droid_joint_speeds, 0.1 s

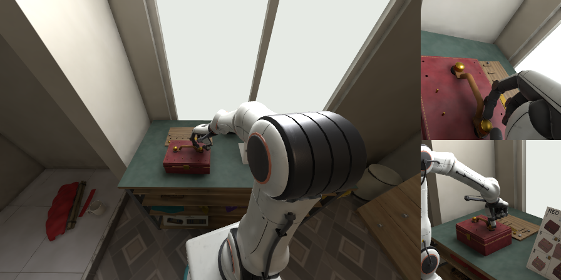R joints 9 1 124 36 31 -72, 584 8 122, 3 2 -100, 94 35 4, 0, tips 12 53 155, 37 80 158, 9 64 99, -14 59 88, -31 57 80. Torso joints 496. Base. Camera 21 131 709, 70 -22 -68, -30 -95 0

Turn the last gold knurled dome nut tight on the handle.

[0.00, 0.00, 0.00, 0.00, 0.00, 0.00, 1.00, 0.021, -0.003, -0.003, -0.014, 0.010, -0.003, 0.000, 0.000, 0.000, 0.000, 0.000, 0.000, 0.000, 0.000, 0.000, 0.000, 0.000, 0.000, 0.00]
